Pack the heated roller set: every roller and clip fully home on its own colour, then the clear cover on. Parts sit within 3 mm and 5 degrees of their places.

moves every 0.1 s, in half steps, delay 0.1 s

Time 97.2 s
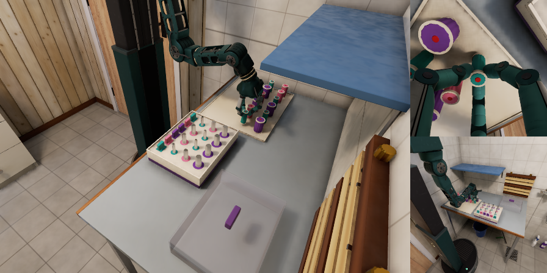C543 R546638435500600500405500530016t500483651i513508650m486508651e479595481

R467436474500504500500
R447440460500504500500
R425448440500508500500
R408456428502510501500
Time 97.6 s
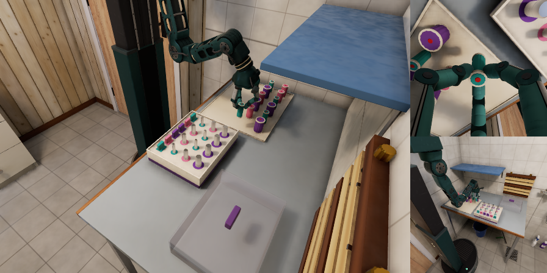C543 R538625428501600500406501533016t500483651i513508650m486508651e479594479

R398464421501512503500
R396470421499512502500
R394472420499514502500
R395470418500514500500
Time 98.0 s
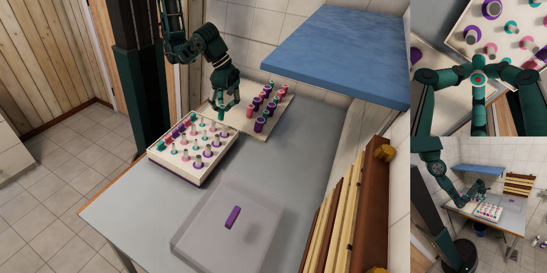C543 R516618412501600500409501541016t500483651i513508650m486508651e475593472

R395472418500514500500
R396474421499512502500
R403478425499510502500
R413486432499508502500
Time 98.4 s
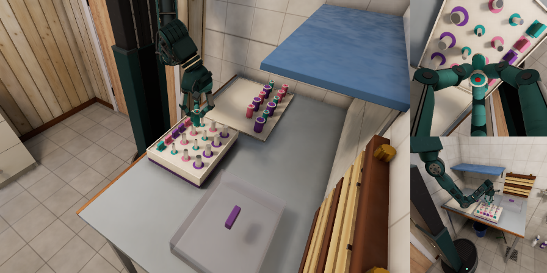C543 R491611393501600500414501550016t500483651i513508650m486508651e468589458

R428500444499506502500
R442514456499504502500
R462530470500504500500
R479540483
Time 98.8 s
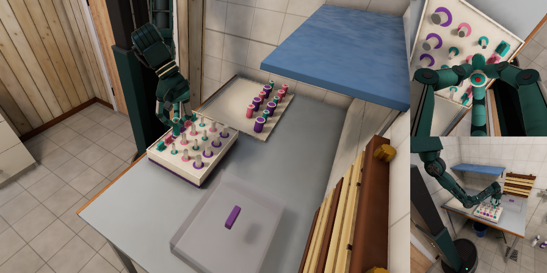C543 R479613384500600500415500553016t500483651i513508650m486508651e464586452

R490536494
R498524499
R502510501
R502504501499500502500
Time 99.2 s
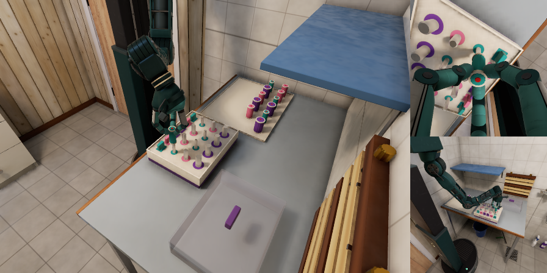C543 R477619382501600500416500554016t500483651i513508650m486508651e463586453

R500500500
hold
hold
R499504502499500497500t500522487i474486482m527484480
R499508502498500495500
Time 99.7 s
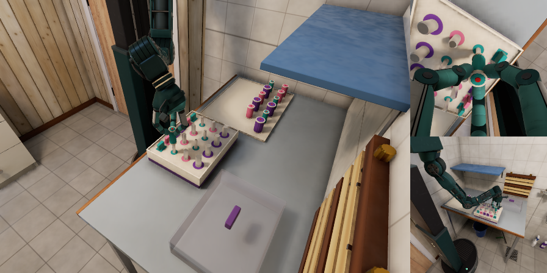C543 R477620382500600500416501554016t500483651i513508650m486508651e463587453

R499516502497500497500
R499524502
R500532500
R500536500
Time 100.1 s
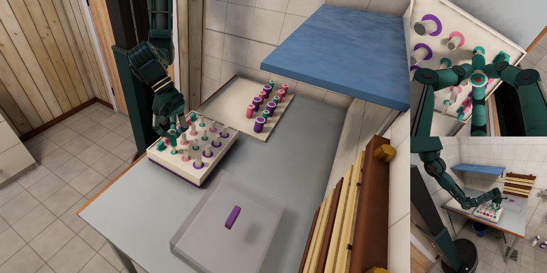C543 R477624383502600498416503554016t500483651i513508650m486508651e462588455

R500534500
R500530500
R500522500
R502514501
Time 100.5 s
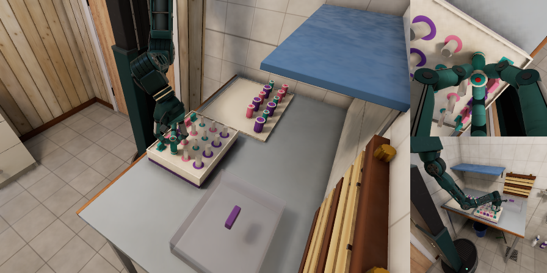C543 R477631382502600499416502554016t500483651i513508650m486508651e462588457

hold
R499502502
hold
hold
R500500500t500517491i479489487m521488486
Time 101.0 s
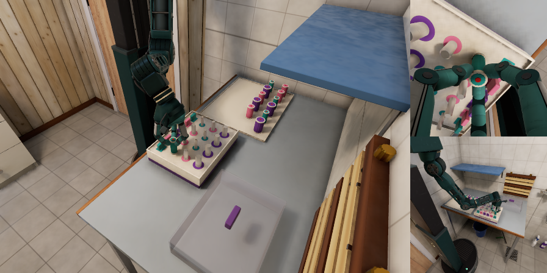C543 R477632382502600498416503554016t500483651i514508651m486508651e462589457

Rt500506497i492496496m508496496
Rt500499500i501500500m499500500
Rt500499500
Rt500499500i501501500m499501500
R500498500t500498500i501501500m499501500
R500484500t500494500i505503500m495503500
R502466501t500488501i511506501m490506501
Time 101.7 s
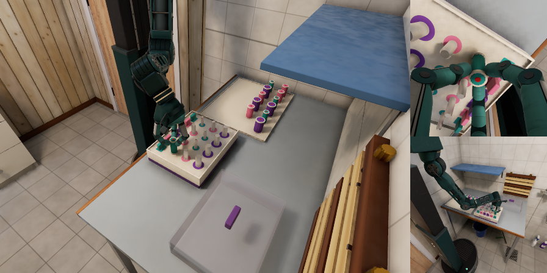C543 R477630383502600498416502554024t500479652i517510651m483510651e462589457

R510454508t500491501
R519452518500498500500
R538462534500496500500t500498500
R558474549500494500500
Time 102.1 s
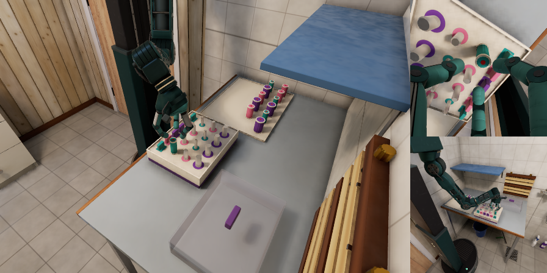C543 R480622385502600498415503553044t500470652i526515652m474515652e463588457

R577490567502490501500
R590502576502486501500
R596508583502484501500
R598510584500484500500m499500500
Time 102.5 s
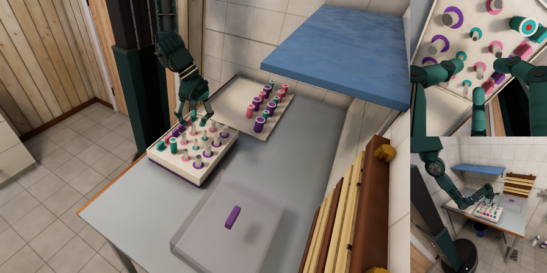C543 R500621401501600499411502545045t500469652i527515652m474515652e469593468

R598510584500482500500
R598512584502480501500
R598512584503480499500
R598512584503480499500
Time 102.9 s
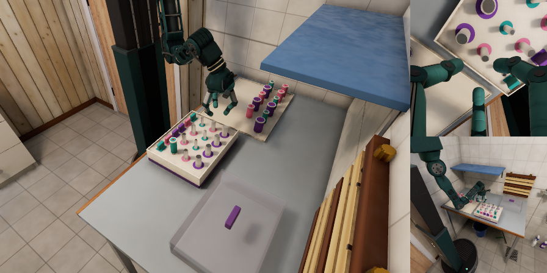C543 R521623419501600499405501532046t500469652i527515652m473516652e474595476

R598510585502480501500
R596510583500482500500
R592512579501486498500
R587516575501488498500
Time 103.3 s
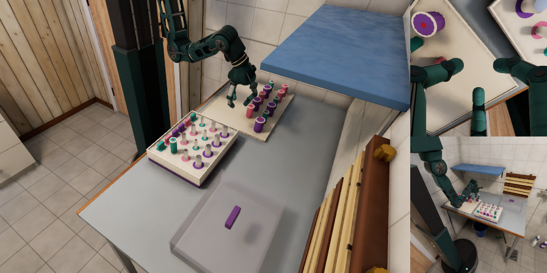C543 R538625434500600499402500521046t500469652i527515652m473516652e477595480

R574522563500490500500
R559530551500492500500
R540538535
R524540520501498498500
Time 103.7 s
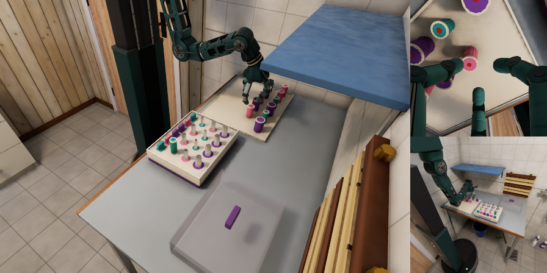C543 R553630447499600499401499514046t500469652i527515652m473516652e483594482

R510532508
R502520501
R498510499
hold
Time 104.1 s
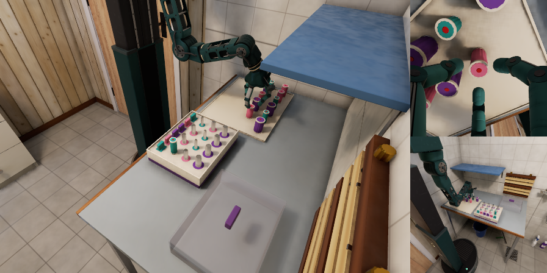C543 R555636449500600499401500514046t500469652i527515652m473516652e482594484

R500500500
hold
R500502500t500503500i498499500m502499500
R500514500t500508500i493496500m507496500
R500526500t500512500i490494500m510494500
R500526500t500503500i498499500m502499500
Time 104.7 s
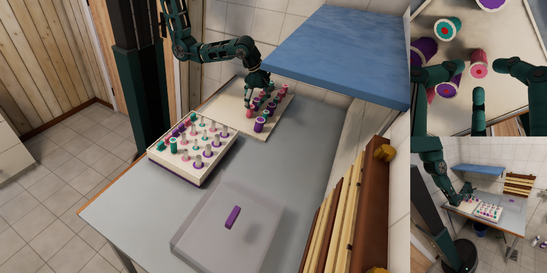C543 R555638449500600499401500514040t500472652i525514652m475514652e482594484

R500518500t500507497i491495496m509495496
R500510500t500516493i481489490m520489490
Rt500524488i471483482m529483482
Rt500523488i471483481m529483481
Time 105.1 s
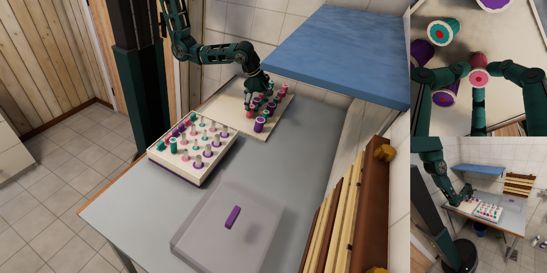C543 R555642449500600500401500514023t500481651i517510651m483510651e481594484

Ri472484481
Rm528484481
R500498500i473484482
R498488499m527484482
R497474497
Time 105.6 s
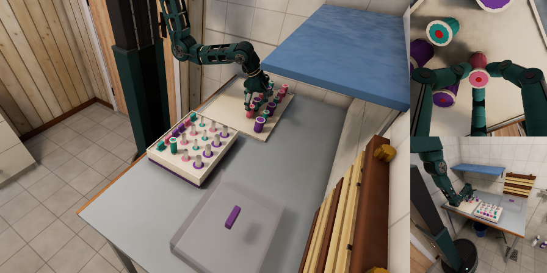C543 R555642449500600500401500514022t500481651i517510651m483510651e481595484

R487458489500502500500
R474446479500504500500
R453446462502506501500
R431450447502510501500
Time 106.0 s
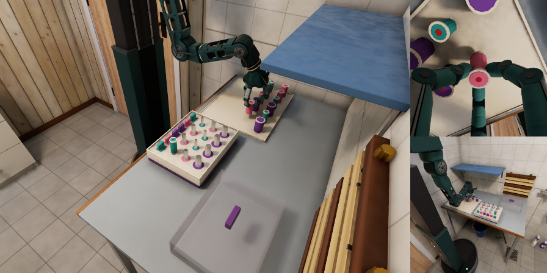C543 R553634446500600499401500515022t500481651i517510651m483510651e481594483

R414458434500514500500
R406464427500518500500
R401468423499520502500
R401468423499520502500
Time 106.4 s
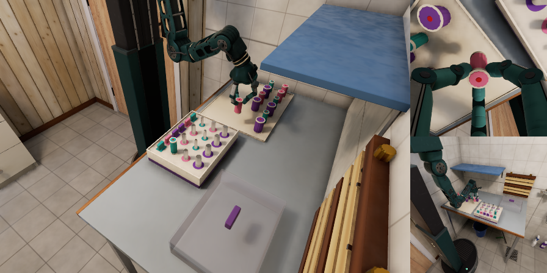C543 R533624431501600500404501526022t500481651i517510651m483510651e475595480

R401468423499522502500
R402468421499522502500
R402468421499522502500
R403470423501520503500
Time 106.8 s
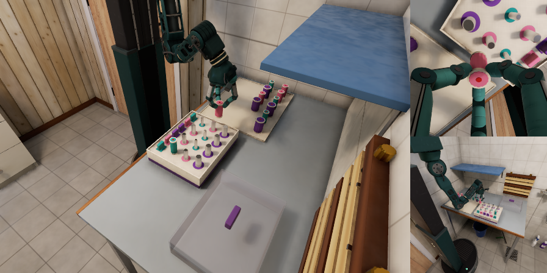C543 R515618417501600500408501539022t500481651i517510651m483510651e473594475

R407474429501516503500
R416480435500512500500
R429496444500510500500
R443510454499508502500
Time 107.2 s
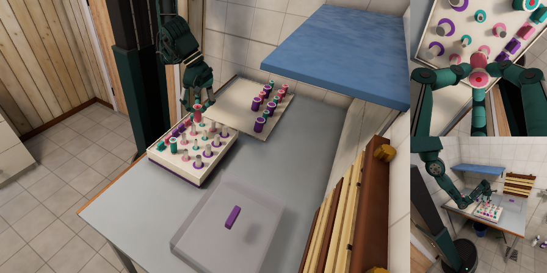C543 R495612402501600500413500550022t500481651i517510651m483510651e469592465

R462524470
R479532483497502501500
R491530494
R498522499
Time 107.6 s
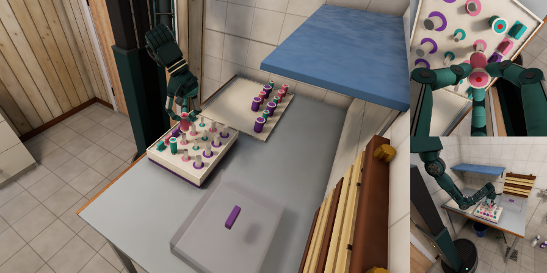C543 R486617395500600500415500553022t500481651i517510651m483510651e466591462

hold
hold
hold
hold
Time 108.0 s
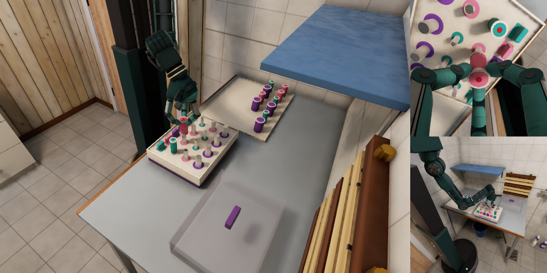C543 R486619395500600500416500554022t500481651i517510651m483510651e466591464

R500504500
R502510501
R502516501t500521489i474485483
R500522500
R500532500
